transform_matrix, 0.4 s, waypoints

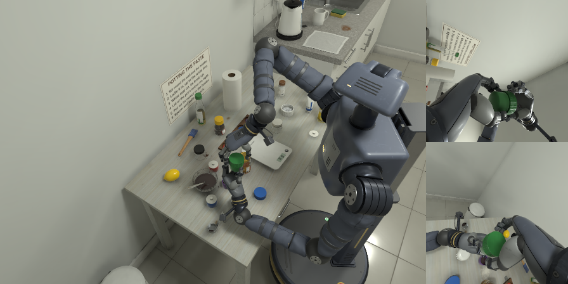R 455 3 1081, 1 -1 -100, 96 27 0, 68, tips 15 5 124, 23 88 125, 7 89 126, -10 40 66, -22 40 59. L 461 3 1045, -28 -25 93, -67 74 0, 42, tips 14 -17 124, 25 -73 125, 6 -74 125, -10 -43 55, -22 -42 51. Base. Camera 441 720 1957, 9 -67 -73, -100 -6 -7
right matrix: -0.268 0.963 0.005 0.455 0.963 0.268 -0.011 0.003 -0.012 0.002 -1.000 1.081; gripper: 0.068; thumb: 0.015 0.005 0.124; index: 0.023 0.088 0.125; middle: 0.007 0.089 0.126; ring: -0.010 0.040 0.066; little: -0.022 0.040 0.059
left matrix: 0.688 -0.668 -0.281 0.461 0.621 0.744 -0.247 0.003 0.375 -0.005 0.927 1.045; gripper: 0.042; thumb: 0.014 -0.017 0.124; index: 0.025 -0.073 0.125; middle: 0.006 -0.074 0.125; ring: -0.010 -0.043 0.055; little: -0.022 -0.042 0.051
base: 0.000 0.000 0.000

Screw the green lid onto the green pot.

right matrix: -0.849 0.529 0.006 0.456 0.529 0.849 -0.004 0.000 -0.007 0.000 -1.000 1.081; thumb: 0.014 0.006 0.124; middle: 0.007 0.088 0.126; little: -0.021 0.040 0.059
left matrix: 0.689 -0.668 -0.281 0.461 0.621 0.744 -0.246 0.003 0.374 -0.005 0.927 1.045; gripper: 0.027; thumb: 0.018 -0.051 0.114; index: 0.022 -0.055 0.121; middle: 0.006 -0.056 0.119; little: -0.022 -0.042 0.050
